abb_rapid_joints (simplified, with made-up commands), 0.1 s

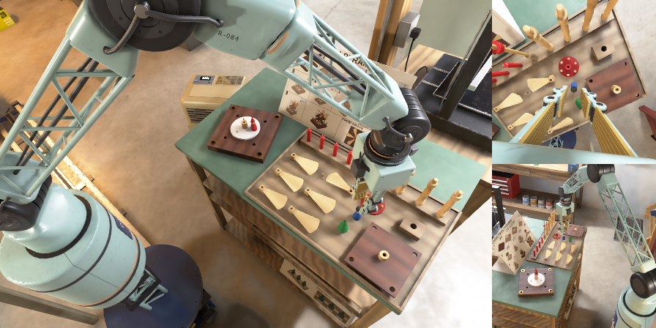R joints 46 48 87 1 46 -9, 644 -620 116, 0 2 -100, -60 -80 -1, 36. Torso joints 173. Base. Camera 194 -720 903, 36 47 -81, 66 -74 -13
MoveAbsJ [45.5,47.8,86.8,0.9,46.2,-9.0], v10, fine, tool0;
g_MoveTo 36.0;
Set_torso [172.6];
Set_base [0.0,0.0,0.0];

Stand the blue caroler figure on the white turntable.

MoveAbsJ [45.3,47.9,87.9,0.3,44.2,-8.2], v80, fine, tool0;
Set_base [0.0,0.1,0.0];
